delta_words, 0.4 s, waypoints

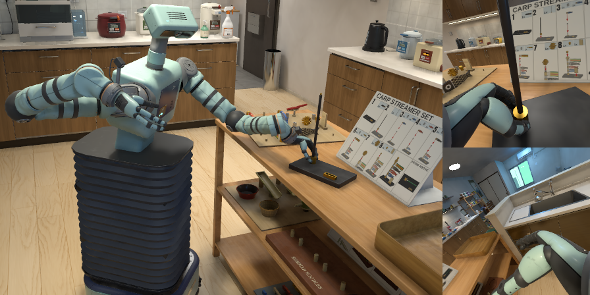R -150 389 1128, 85 39 35, 28 21 -94, 81, tips 13 -10 103, 18 89 104, 3 90 105. L 370 695 1567, 47 80 -36, -62 0 -79, 21, tips 13 -21 105, 20 -54 106, 6 -55 105. Base. Camera 732, 1 39 92, 100 -3 0

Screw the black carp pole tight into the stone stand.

R near 1 L near 1 cw 5 close 18t504463483i497518493m499517491 B500500500
